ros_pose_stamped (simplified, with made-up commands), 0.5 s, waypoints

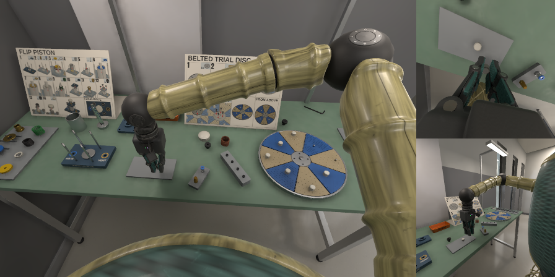R 444 297 72, 0 0 -100, 29 -96 0, 14. Base. Head 17 47. Camera 127 23 603, 66 20 -73, 29 -96 0
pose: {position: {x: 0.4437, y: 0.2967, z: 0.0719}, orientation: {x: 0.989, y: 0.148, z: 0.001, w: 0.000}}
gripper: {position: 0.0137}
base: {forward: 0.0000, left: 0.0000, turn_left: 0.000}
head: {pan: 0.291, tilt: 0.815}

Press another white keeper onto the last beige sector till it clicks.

pose: {position: {x: 0.5182, y: 0.1080, z: 0.0741}, orientation: {x: 0.989, y: 0.147, z: -0.001, w: 0.002}}
gripper: {position: 0.0000}
head: {pan: 0.289, tilt: 0.815}
